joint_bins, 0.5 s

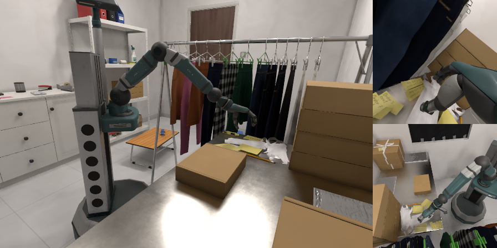R joints 23 38 93 -8 0, 716 -267 82, 31 -13 -94, 86 -37 34, 68, tips 15 6 125, 21 88 125, 4 88 125. Torso joints 470. Camera 172 -1152 396, 23 93 -31, 97 -23 3

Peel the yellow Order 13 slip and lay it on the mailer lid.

124 143 113 134 127 181 128 128 128 128 128 128 128 128 128 128
